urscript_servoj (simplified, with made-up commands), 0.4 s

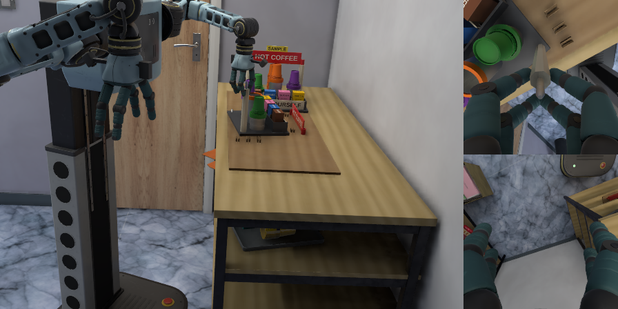R joints -49 80 75 124 99 -115 -63, 318 -411 308, 0 0 -100, 0 100 0, 112, tips 19 -66 131, 19 66 131, -19 66 131, -19 -66 131. L joints 79 113 -86 135 -91 83 -79, 280 410 173, -1 0 -100, -20 -98 0, 16, tips 19 15 130, 19 -17 131, -19 -5 130, -19 4 130. Torso joints 779. Base. Camera 800 -1176 619, -30 87 -39, 94 35 6
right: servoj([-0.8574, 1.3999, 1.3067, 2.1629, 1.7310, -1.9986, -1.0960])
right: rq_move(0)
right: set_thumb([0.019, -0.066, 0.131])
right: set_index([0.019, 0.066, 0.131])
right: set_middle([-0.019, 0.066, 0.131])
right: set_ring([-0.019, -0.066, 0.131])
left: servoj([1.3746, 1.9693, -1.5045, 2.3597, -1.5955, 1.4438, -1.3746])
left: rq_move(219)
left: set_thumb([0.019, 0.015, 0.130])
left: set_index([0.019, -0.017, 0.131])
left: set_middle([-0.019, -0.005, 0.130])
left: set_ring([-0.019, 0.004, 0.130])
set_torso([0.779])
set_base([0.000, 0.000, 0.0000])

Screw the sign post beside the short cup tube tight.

left: servoj([1.3743, 1.9706, -1.5007, 2.3433, -1.5906, 1.4430, -1.6541])
left: rq_move(253)
left: set_thumb([0.019, -0.006, 0.119])
left: set_index([0.019, 0.017, 0.111])
left: set_middle([-0.019, 0.024, 0.109])
left: set_ring([-0.019, -0.025, 0.108])
set_base([0.000, 0.000, -0.0001])
